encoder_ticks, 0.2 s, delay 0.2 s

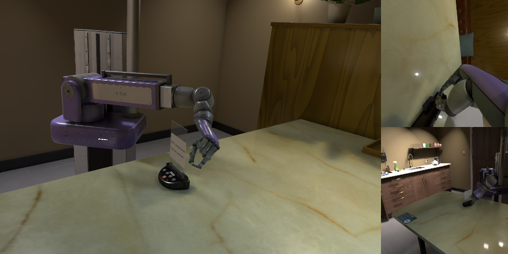R joints -74 93 27 -45 -75 15, 342 488 58, 44 -45 -78, 65 76 -7, 6, tips 15 28 122, 15 65 123, 7 33 70, -8 29 64, -17 30 57. Torso joints 452. Camera 1174 510 443, -95 -6 -31, -8 99 7
1208,3110,27,1532,1195,2215,6,15,28,122,15,65,123,7,33,70,-8,29,64,-17,30,57,452

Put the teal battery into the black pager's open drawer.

1225,3091,36,1488,1093,2341,0,16,40,118,16,55,121,7,33,71,-8,29,63,-16,30,58,452
